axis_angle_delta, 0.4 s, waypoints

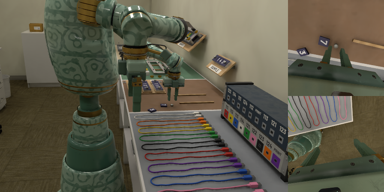R 159 -580 289, 0 0 -100, 0 -100 0, 110. L 450 45 48, 0 0 -100, 100 -1 0, 27. Base. Camera 75 -1277 557, 15 93 -34, 99 -15 3

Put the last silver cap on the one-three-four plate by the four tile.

right position: 0.0 0.0 0.0
left position: 0.2 -0.1 -3.4; rotation: -0.80 -0.54 0.26 0.1
base: 0.0 0.0 0.0
